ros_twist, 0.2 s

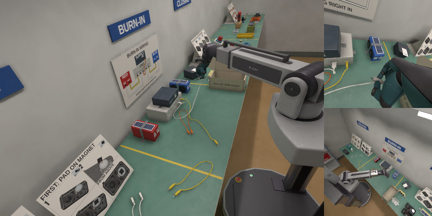R 484 -442 179, -5 30 -95, 53 -80 -28, 0, tips 19 38 104, 19 56 103, 7 32 69, -8 28 64, -17 31 56. Base. Camera 375 702 785, 29 -76 -58, -96 -25 -15

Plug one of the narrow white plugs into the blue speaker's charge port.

twist: {linear: {x: -0.030, y: -0.103, z: -0.097}, angular: {x: 0.25, y: -0.51, z: -1.29}}
gripper: {position: 0.000}
thumb: {thumb_x: 0.000, thumb_y: 0.000, thumb_z: 0.000}
index: {index_x: 0.000, index_y: 0.000, index_z: 0.000}
middle: {middle_x: 0.000, middle_y: 0.000, middle_z: 0.000}
ring: {ring_x: 0.000, ring_y: 0.000, ring_z: 0.000}
little: {little_x: 0.000, little_y: 0.000, little_z: 0.000}
cmd_vel: {linear: {x: 0.000, y: 0.000}, angular: {z: 0.00}}
